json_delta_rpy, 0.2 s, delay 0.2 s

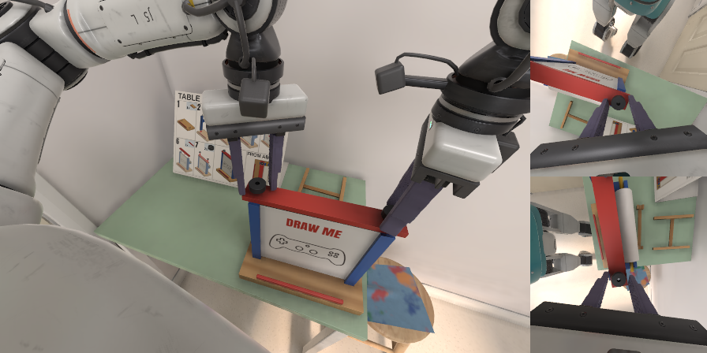R 406 -46 277, 1 -1 -100, 100 -7 1, 46. L 353 178 277, 0 1 -100, -66 75 1, 46. Base. Camera 141 40 544, 62 35 -70, 49 -87 0

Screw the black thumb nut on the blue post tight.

{"right": {"rotation": {"roll": 0.0, "pitch": 0.0, "yaw": 23.5}}, "left": {"position": {"x": -0.2, "y": -0.1, "z": 0.4}, "rotation": {"roll": 0.2, "pitch": -0.5, "yaw": 24.1}}}
